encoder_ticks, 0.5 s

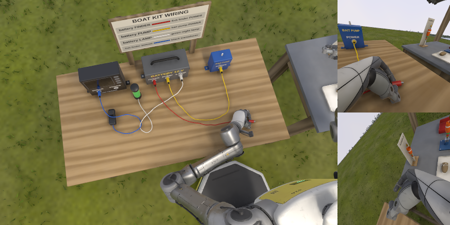R joints 20 31 12 135 22 -106 124, 597 -416 305, 80 45 -40, 22 -84 -50, 16, tips 16 28 122, 17 74 124, 7 47 80, -11 43 72. L joints 27 30 -69 117 15 -46 79, 439 -94 3, -25 -59 -77, -92 38 0, 1, tips 17 -36 121, 20 -59 122, 7 -47 74, -11 -43 66. Torso joints 796. Base. Camera 304 405 1257, 25 -9 -97, -33 -94 0
2276,2404,2188,3581,2296,847,3457,16,16,28,122,17,74,124,7,47,80,-11,43,72,2353,2393,1258,3385,2221,1529,2952,1,17,-36,121,20,-59,122,7,-47,74,-11,-43,66,796,0,0,2048

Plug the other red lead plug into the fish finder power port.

2276,2404,2188,3583,2296,845,3457,16,16,28,122,18,74,123,6,47,80,-11,43,71,2347,2415,1298,3439,2215,1472,2988,1,20,-59,111,24,-38,108,7,-47,68,-11,-45,61,796,0,0,2048
